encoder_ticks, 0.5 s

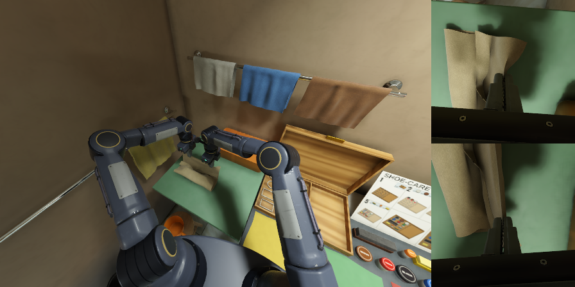R joints -30 73 19 56 -36 70 -18, 506 166 88, 1 1 -100, 96 -27 0, 2. L joints 40 53 52 81 -63 73 -81, 545 311 88, 1 -1 -100, 96 -26 1, 2. Torso joints 578. Base. Head 15 45. Camera 53 23 735, 68 18 -71, 26 -97 0
1703,2879,2266,2685,1633,2839,1840,2,2505,2654,2639,2971,1328,2881,1128,2,578,0,0,2048,2218,2561

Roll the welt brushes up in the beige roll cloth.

1694,2858,2269,2701,1639,2849,1851,3,2516,2627,2648,2989,1345,2889,1125,3,578,0,0,2048,2219,2560
